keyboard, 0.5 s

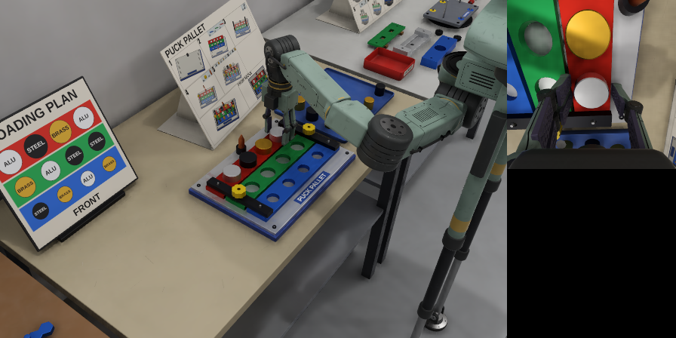R 79 930 1215, 0 100 0, -77 0 64, 56. Base. Camera 985, 1 66 75, 100 -1 0

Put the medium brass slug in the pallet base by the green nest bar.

> d5 r28 w10 q2 x4
